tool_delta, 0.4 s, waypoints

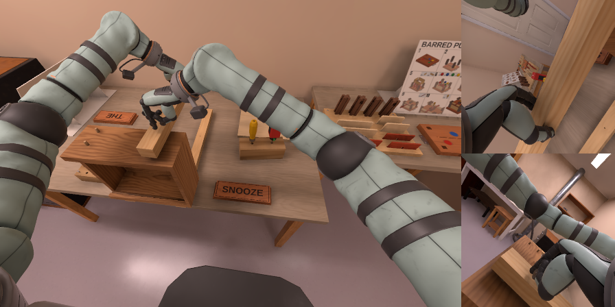R -185 296 325, -33 94 -5, -94 -32 11, 0, tips 17 37 68, 14 41 105, 5 37 63. L -158 324 543, 7 92 39, -99 0 16, 34, tips 13 -15 104, 19 -61 105, 5 -61 106. Base. Head 8 44. Camera 1369, -1 78 62, 100 1 0

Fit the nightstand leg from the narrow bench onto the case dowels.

R500498505t500500500i500500500m500500500 L501501502500500500485t502467488i498523492m500512496 B500500500 E500500
